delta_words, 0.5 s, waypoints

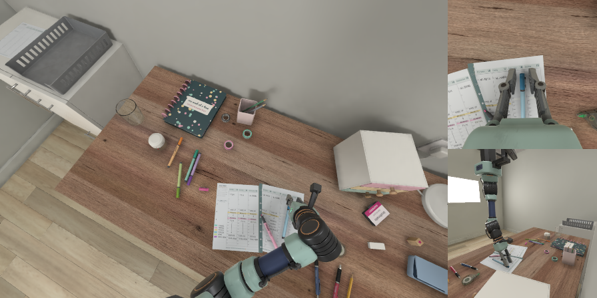R 257 674 60, 14 88 46, 95 1 -31, 24. Base. Camera 1465, 0 93 36, 100 0 0

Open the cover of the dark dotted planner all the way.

R right 32 up 26 away 42 tipaway 6 cw 3 tipleft 14 close 3
